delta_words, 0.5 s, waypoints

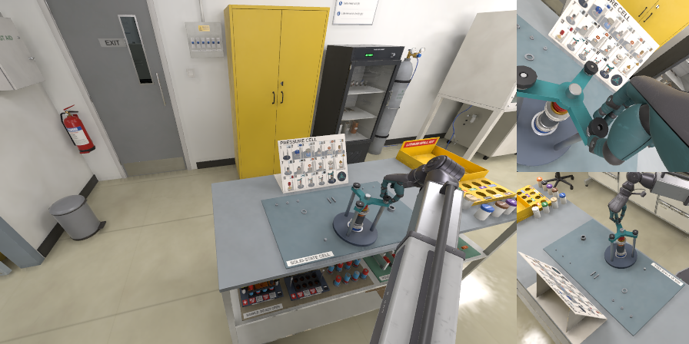R 510 532 596, 0 100 0, -22 0 97, 22, tips 15 26 122, 24 62 123, 6 62 122, -8 29 64, -17 31 56. Base. Camera 757, 0 57 82, 100 0 0

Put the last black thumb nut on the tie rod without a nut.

R right 1 down 1 cw 13 close 15t503520494i498490498m500492497r500500498l500500501 B500500500
